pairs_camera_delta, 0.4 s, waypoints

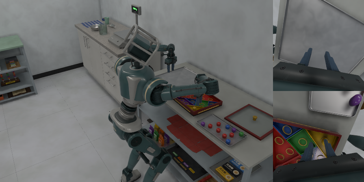R 466 88 1825, 6 85 52, -59 45 -67, 36. L 305 -186 2181, 5 85 52, 75 -38 54, 43. Base. Camera 1118, -5 -85 -52

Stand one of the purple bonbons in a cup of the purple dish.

R: position x=-5 y=+95 z=-131 rotation rx=-0.6 ry=-0.2 rz=+0.5 | L: position x=+0 y=+0 z=+0 | base forward=+0 left=+0 turn_left=+0.0
